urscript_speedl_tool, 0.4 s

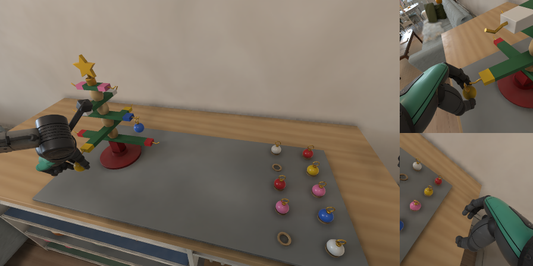R 459 338 260, -1 100 0, 25 0 97, 48, tips 15 15 124, 24 78 126, 6 78 125, -10 40 66, -22 39 59. L -364 392 364, 7 96 28, 97 0 -23, 27, tips 16 -25 124, 24 -67 125, 7 -67 125, -10 -42 57, -22 -42 51. Base. Head 14 30. Camera 523, -2 62 78, 100 4 0

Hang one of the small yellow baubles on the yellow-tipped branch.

speedl(in_tool([0.000, 0.000, 0.000, 0.00, 0.00, 0.00]), a=5) # right
rq_move(127) # right
set_thumb([0.000, 0.000, 0.000]) # right
set_index([0.000, 0.000, 0.000]) # right
set_middle([0.000, 0.000, 0.000]) # right
set_ring([0.000, 0.000, 0.000]) # right
set_little([0.000, 0.000, 0.000]) # right
speedl(in_tool([0.021, -0.013, 0.012, -0.01, 0.00, 0.05]), a=5) # left
rq_move(223) # left
set_thumb([0.000, 0.000, 0.000]) # left
set_index([0.000, 0.000, 0.000]) # left
set_middle([0.000, 0.000, 0.000]) # left
set_ring([0.000, 0.000, 0.000]) # left
set_little([0.000, 0.000, 0.000]) # left
set_base([0.000, 0.000, 0.000])
set_head([0.00, 0.00])
